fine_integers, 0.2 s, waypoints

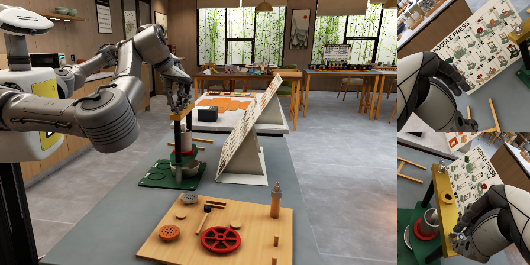R 558 -80 293, -3 4 -100, 81 58 0, 9, tips 16 37 134, 26 61 136, 7 63 135, -11 47 60. L 553 304 332, 0 0 -100, -94 34 0, 49, tips 13 -18 134, 25 -83 136, 7 -84 135, -11 -43 71. Base. Camera 508 -1041 492, 12 95 -29, 99 -13 -1
55803,-7980,29270,-14165,-27539,-322,912,1625,3655,13408,2598,6114,13577,691,6260,13470,-1062,4695,6022,55325,30355,33240,-18082,25653,-18,4868,1326,-1836,13431,2532,-8284,13577,670,-8364,13535,-1068,-4337,7094,0,0,0

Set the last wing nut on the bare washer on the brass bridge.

55791,-7971,29065,-14151,-27538,-340,0,1527,4815,13003,2449,5467,13278,668,5815,13277,-1061,4630,6033,55329,30339,33243,-18081,25649,-3,4839,1307,-1780,13430,2534,-8270,13576,667,-8372,13561,-1083,-4390,7044,6,2,-1
